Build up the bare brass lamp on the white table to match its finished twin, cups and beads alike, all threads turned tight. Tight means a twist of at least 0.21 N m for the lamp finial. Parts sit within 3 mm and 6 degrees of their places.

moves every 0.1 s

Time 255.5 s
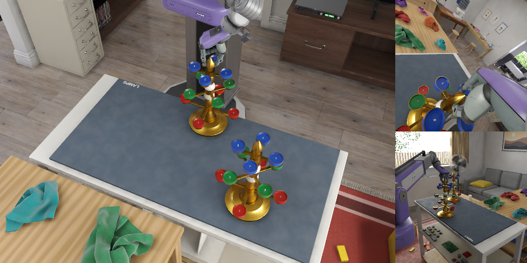C549 R512711511500600500401500488009t514526622i515568623m507532571r492528565l483531556e531665541

R500499502500436500500t500499500i501500500r500500499
R500499502500431500500t500499500i500501500
R500499501499430499500t500497500i500502500
R500499501499430499500t500498500
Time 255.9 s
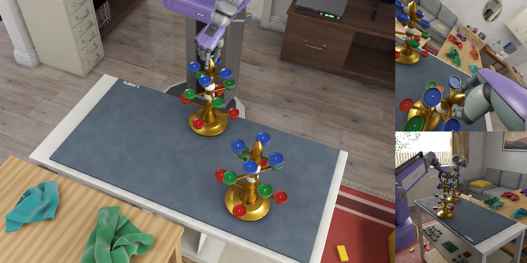C549 R512711511500600502443502418011t514525622i515569623m507532570r492528565l483531557e519666559

R499499501498431499500
R499499501498431499500m500500501r500500501
R498498501499430498500t500499500i500501500m500500505r500500503l500499504
R499498501499431498500i500502500m500502511r499501506l499500504
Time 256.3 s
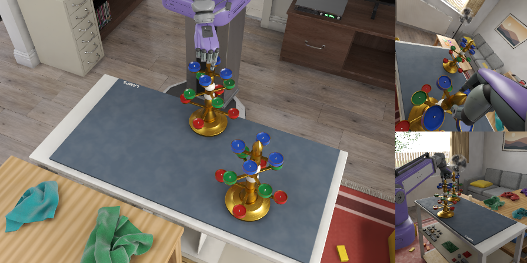C549 R512711511499600501517501401012t514524622i515570623m507532571r493528566l483531557e500666561

R499498500499431498500r499501506l499501507
R499499500499434498500m500502505r499502508l500500505
R498498500500454499500m500501503r500502507l500501507
R499498501500478499500m500501503r500502505l500501506
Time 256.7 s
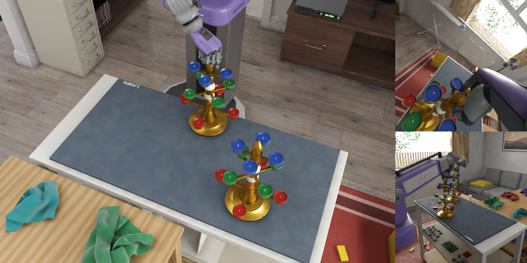C549 R512711511499600500588500453015t514523622i515572623m507534581r492530576l483531565e487666546

Rl500501506
Rm500501503
Rm500502503
Rt501503500i500493499
R499499501500501500500t501504500
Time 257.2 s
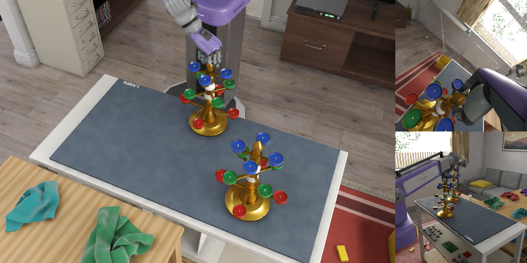C549 R512710511500600500590500457015t514524622i515570623m507536586r492531579l482532570e487666544

R499499501500502500500t500504500
R499499501500502500500t500504500i500502500
R499499501500502500500t501505499i501496500r500500499
R499499501500502500500t502511497i502489498m500498496r500499496l501500497
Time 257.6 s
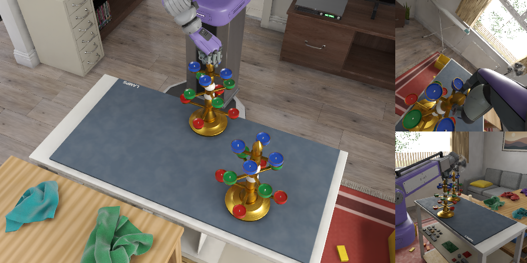C549 R512710511500600500589500455011t515527622i515568623m507536586r492532579l482532570e487666545

R500500501500515500500t502516495i503482496l501499496
R500500501500537500500i502483496m500498496r500499496
R499500502500557500500t502517495i502483496m500498496r500499496l501499496
R499499501500566500500m500498496r500499496l501499496
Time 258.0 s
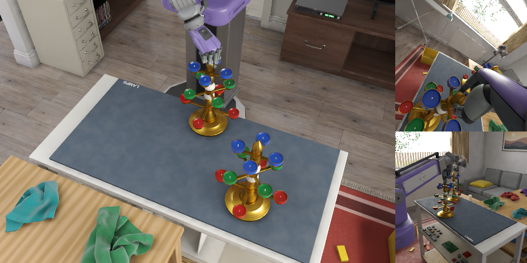C549 R512711511500600501565501424007t514528621i516566623m507534581r492530574l483531565e491666554

R499499501499560500500m500499496r500499496l501500496
R499499501498545500500i502482496m500499496r500499496l501500496
R499499501499531501500m500499496r500499496l501500497
R499499501500525501500t504516494m500499496r500499496l500500497
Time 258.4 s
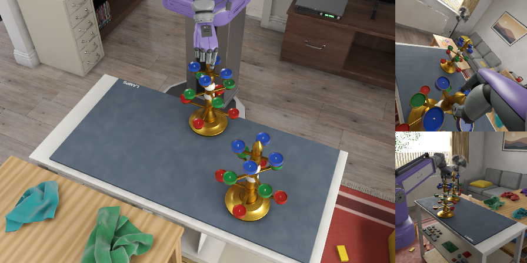C549 R512710511501600500509500400006t514528622i516566623m507532576r492529570l484530560e503667563

R499499501500523501500t504516495i501484496m500499496r500499496
R499499501499523500500t504515495i501485496m500500496r500500496l500501498
R500500501500531500500i501486497r500500496
R499500501501547500500t503516495i502484496m500501498
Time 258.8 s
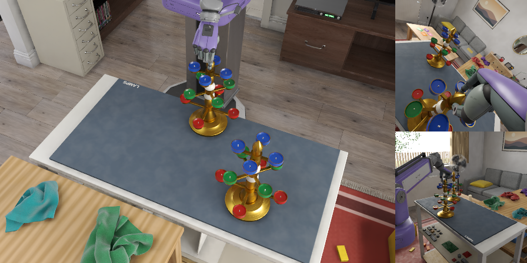C549 R512711511501600500477500403006t515528622i515566623m507532572r492529566l483531557e510667563

R499500501501560500500i503483496m500500498r500500497
R499500501500567501500i503482496
R499500501500569501500t503516495m500500499
R500500501501569501500
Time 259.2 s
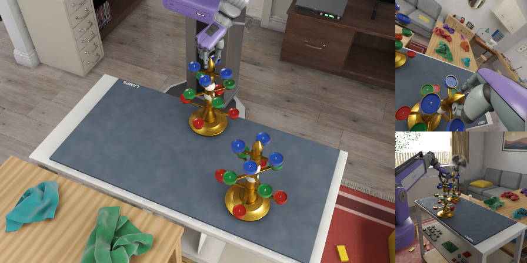C549 R512711511501600500413501450006t515528622i516566623m507532570r492528564l483531557e526666552

R500499501501555501500
R499499501501532501500
hold
hold
